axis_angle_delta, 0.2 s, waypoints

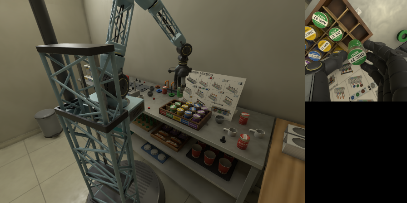R 508 -233 976, 6 4 -100, 86 51 7, 41, tips 0 -32 176, 30 25 177, 0 32 179, -30 23 177. Base. Camera -435 -510 1367, 78 43 -46, 47 -88 -3

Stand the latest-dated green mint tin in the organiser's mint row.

position: -1.6 -2.3 -1.6; rotation: -0.20 -0.06 -0.98 0.1; gripper: 2.7; thumb: 0.0 0.6 -0.1; index: 0.0 0.0 0.0; middle: 0.0 -0.8 -0.2; ring: 0.0 0.1 0.0
base: 0.0 0.0 0.0
